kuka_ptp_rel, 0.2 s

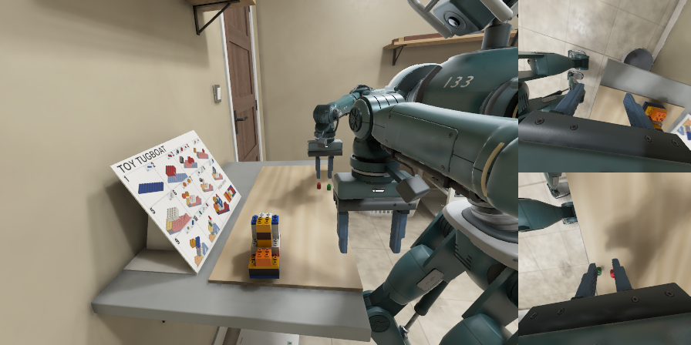R joints 78 82 -86 138 -98 85 -33, 297 -294 86, 1 1 -100, 100 -2 1, 28. L joints 87 58 -84 138 -88 94 -11, 301 192 137, 0 1 -100, 100 -2 0, 72. Torso joints 376. Base. Camera 437 571 401, 9 -94 -32, -99 -7 -7

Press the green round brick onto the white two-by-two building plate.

R: PTP_REL {A1 -3.57, A2 6.75, A3 -2.21, A4 0.38, A5 -3.48, A6 -4.97, A7 -5.65}
